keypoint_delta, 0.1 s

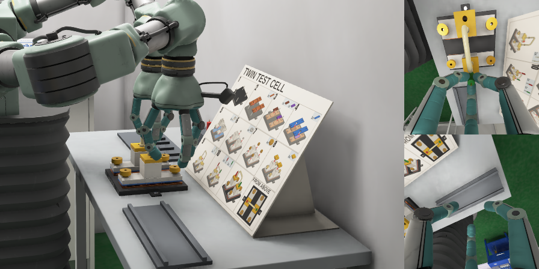R -33 364 1180, 0 100 0, -64 0 -77, 55, tips 0 -36 146, 31 18 147, -31 17 147. L -94 407 1451, 0 100 1, 73 -1 69, 9, tips 0 12 146, 11 -6 146, -11 -7 146. Base. Camera 535, 1 27 96, 100 -4 0

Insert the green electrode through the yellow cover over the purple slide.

R500500500503500503497500496t500500501i499499500m500500500 L500506500494500494506499506t500491496i489508494m511506494 B500500500
